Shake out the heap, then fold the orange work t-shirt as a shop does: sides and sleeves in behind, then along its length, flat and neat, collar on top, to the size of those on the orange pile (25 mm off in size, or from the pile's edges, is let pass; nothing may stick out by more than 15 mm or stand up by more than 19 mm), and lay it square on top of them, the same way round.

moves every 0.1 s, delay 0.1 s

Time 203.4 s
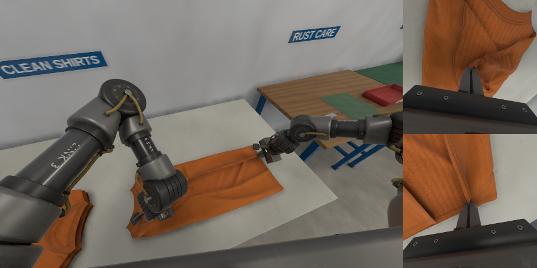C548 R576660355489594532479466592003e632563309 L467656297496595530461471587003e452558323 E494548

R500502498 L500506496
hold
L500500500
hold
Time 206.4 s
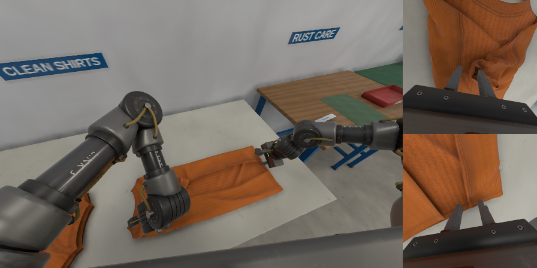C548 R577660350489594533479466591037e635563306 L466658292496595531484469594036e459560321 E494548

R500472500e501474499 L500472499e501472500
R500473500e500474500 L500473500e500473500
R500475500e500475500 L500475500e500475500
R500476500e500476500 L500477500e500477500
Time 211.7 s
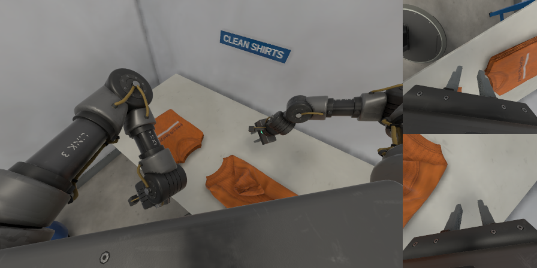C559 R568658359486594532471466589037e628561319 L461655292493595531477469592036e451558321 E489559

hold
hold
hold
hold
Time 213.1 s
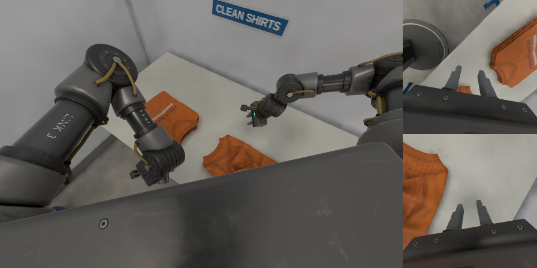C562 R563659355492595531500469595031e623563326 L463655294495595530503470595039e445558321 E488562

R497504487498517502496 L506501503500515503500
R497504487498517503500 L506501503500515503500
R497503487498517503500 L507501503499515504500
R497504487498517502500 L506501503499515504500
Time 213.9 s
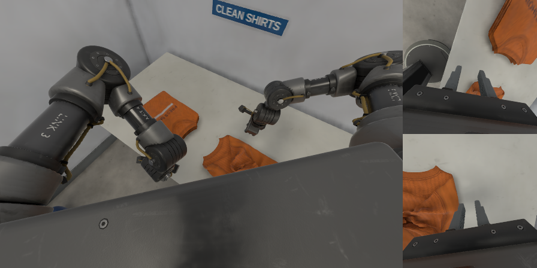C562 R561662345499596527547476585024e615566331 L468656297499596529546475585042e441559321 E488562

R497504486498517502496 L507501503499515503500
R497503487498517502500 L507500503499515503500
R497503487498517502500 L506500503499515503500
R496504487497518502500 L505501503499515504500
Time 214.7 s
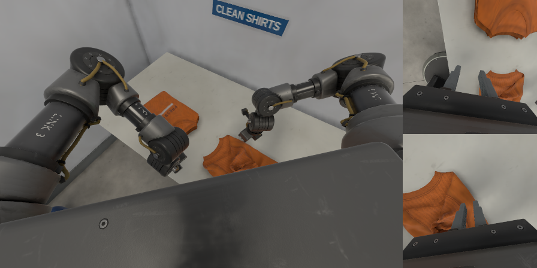C562 R558666334505598520583485553017e607571334 L473657299501597526580483558042e439559321 E488562

R496503487498517502496 L506501503499515503500
R495503487498517502500 L505501503499515503500
R496504487498517502500 L506501502499516503500
R496504486498517503500e494503502 L506501502499515503500
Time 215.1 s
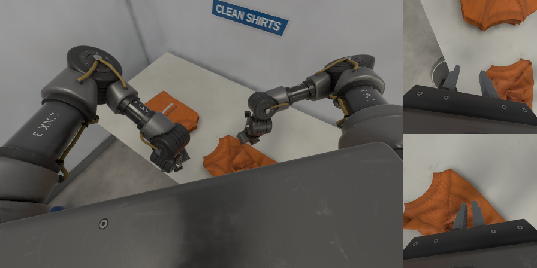C562 R556667329506599516594489532013e604573335 L476657300502597524591488539045e437559321 E488562

R497504486497517503497 L506501502499515503500
R496503487497517502500 L506501503499515503500
R496503487498517502500 L506501503500515503503
R495503487498517502500 L506501503499515504500
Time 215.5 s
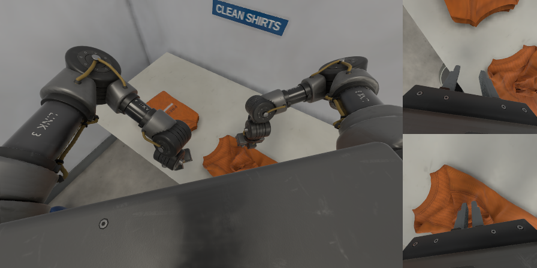C562 R555669323506599511599493508009e602575336 L478658302503597522598493518045e437559321 E488562

R496504487498517502500 L506501503499515504500
R496504487498517503500 L506501503499515503500
R496504487498517503503 L506501502499515503500
R496503487498517502503 L505501503499515503500
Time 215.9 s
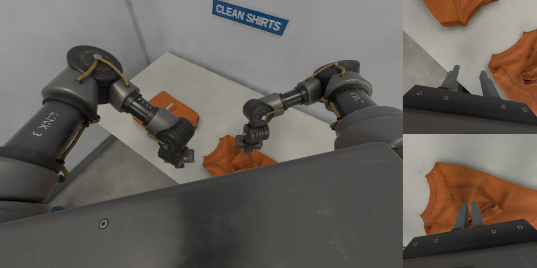C562 R553670318505600507599497484009e601577335 L481658303503598520600498497048e438559321 E488562

R496503486497517502491 L506501504499515503500e505495500
R496503487498517502500 L505501503499515503500
R496504487498517503500 L506500502499515503500
R496504488498515502500 L505501502499514503500e500505499
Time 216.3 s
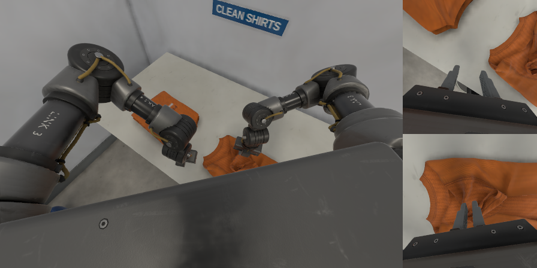C562 R552672312503600503592499460004e601580334 L483659304502598519597502475048e440557321 E488562

R497503490498513502500 L505501502500512503500e497510500
R497502492499510501500 L503501502500509502500e497510499
R498501494499507501500 L502500501500506501500
hold
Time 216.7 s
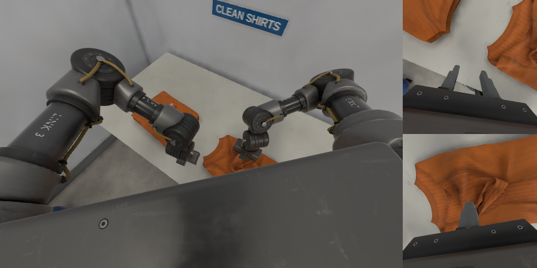C562 R550673309501600501583500445000e601582334 L485659305502598518592506461048e439560321 E488562

L501500500500501500500
R500500500500501500500
hold
R499500500500500500500
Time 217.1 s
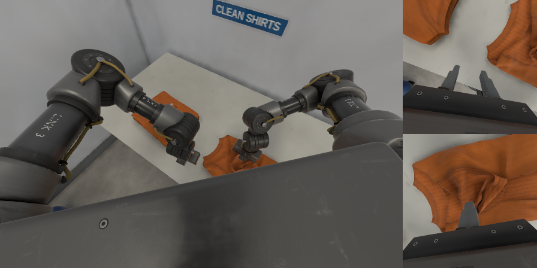C562 R550673308500600500582500443000e601582334 L485659305502598518591506459048e439561321 E488562

hold
hold
R500503499
R501507499
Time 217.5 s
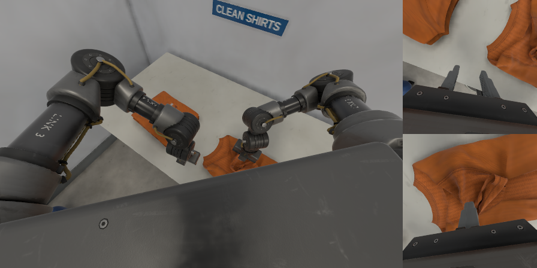C562 R550673308500600500582500443000e601583333 L485659305502598518591506459048e439561321 E488562

R501511499
R501513500
R500516499
R499516499
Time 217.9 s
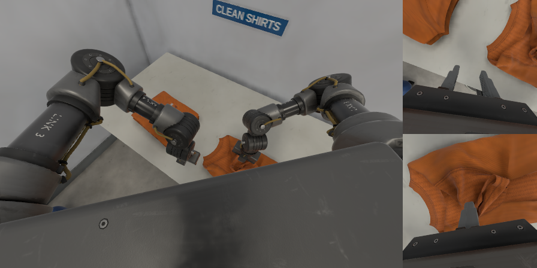C562 R550678308500600500582500443000e602586331 L485659305502598518591506459048e439561321 E488562

R499514498
R499511498500500501500e500504498
R498507496e499504499
R497504496
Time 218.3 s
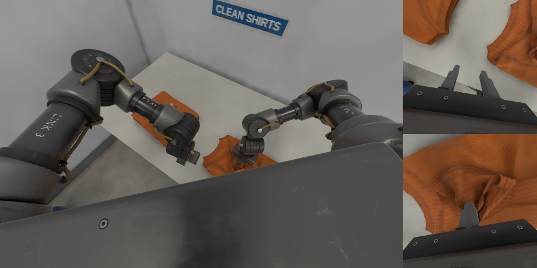C562 R550683307500600500582500443000e602589330 L485659305502598518591506459048e439560321 E488562

R494502492
R491502489
R489501486
R489501486
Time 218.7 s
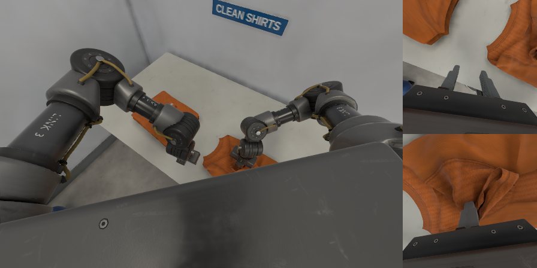C562 R547684304499600500582500443000e598592330 L485659305502598518591506459048e439560321 E488562

R489501487
R490501488
R490501489
R490500489
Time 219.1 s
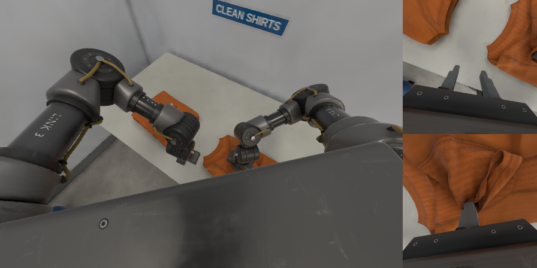C562 R543685298500600500582500443000e591595331 L485659305502598518591506459048e439560321 E488562

R490500488
R490500488
R490501488
R489501488
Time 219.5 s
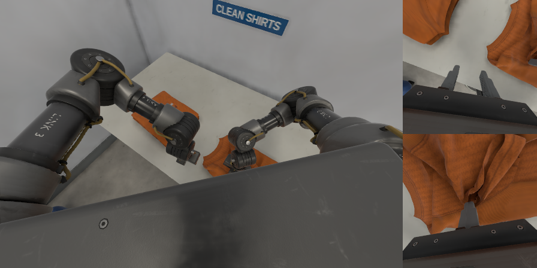C562 R539685294500600500582500443000e584598332 L485659305502598518591506459048e439560321 E488562

R489500487e473502505
R489499487e468497507
R490499489e473498505
R492499492
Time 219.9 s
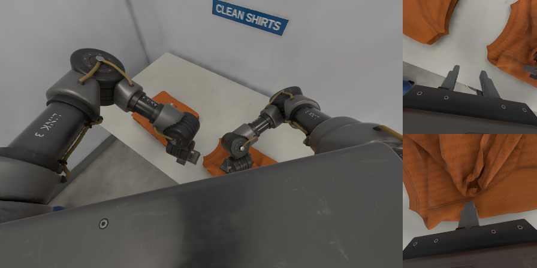C562 R534685288500600500582500443000e573599333 L485659305502598518591506459048e439560321 E488562

R495497495
R496494497
R497490499e484490507
R497486499e477483511
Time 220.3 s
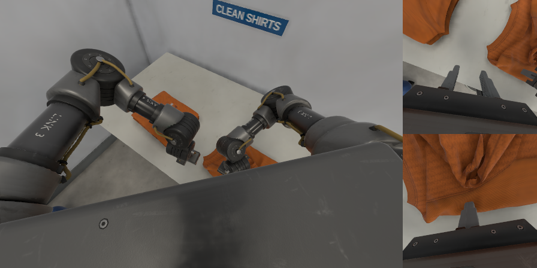C562 R532683287499600500582500443000e567598335 L485659305502598518591506459048e439560321 E488562

R498484500e478481511
R498484500e479481510
R499487500e482483508
R500491500e486486505
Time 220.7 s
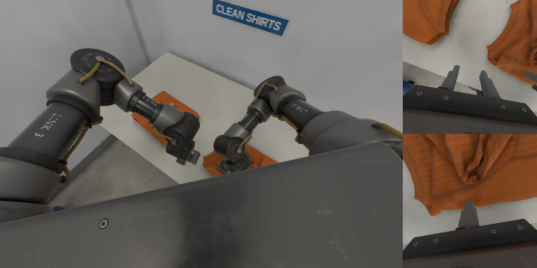C562 R532677287499600500582501443000e559590339 L485659305502598518591506459048e440560321 E488562

R500495500e492491503
hold
hold
hold
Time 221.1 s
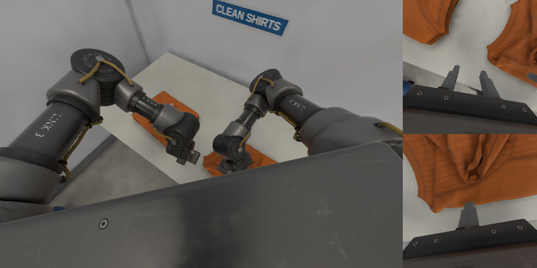C562 R531675287500600500582500443000e557588340 L485659305502598518591506459048e439560321 E488562

R501500500500502500500
R503500501500504500510
R505500501500507500507
R507500502500510500508
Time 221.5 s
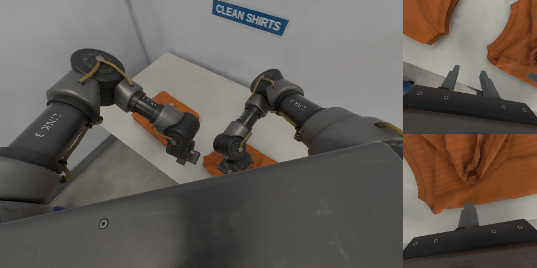C562 R532675287500600500579500439009e559588340 L485659305502598518591506459048e439560321 E488562

R508500503500512500500
R508500504500513500500
R508500504500514500504
R508500503500515500505
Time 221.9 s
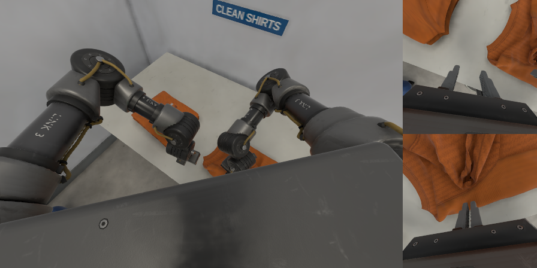C562 R536675288500600500567500425008e564587340 L485659305502598518591506459048e439560321 E488562

R509499503500515500500
R508499503500514500503
R508500503500514500500
R507500503500514500503
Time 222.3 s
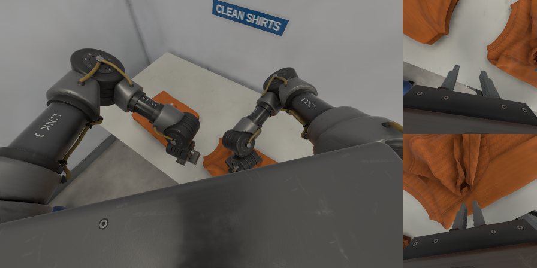C562 R539675290500600500550500413014e570587340 L485659305502598518591506459048e439560321 E488562

R507500503500514500500
R507500503500514500500
R507500503500515500500
R507501503500514499503
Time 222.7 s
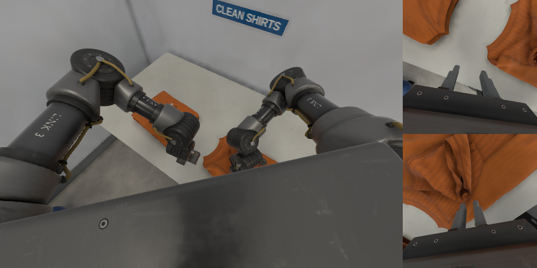C562 R542675291500600500531500405017e575586340 L485659305502598518591506459048e439560321 E488562

R507503504500514499500
R507506504500514500500
R506510504500514500500
R505512503500514500500e523512489
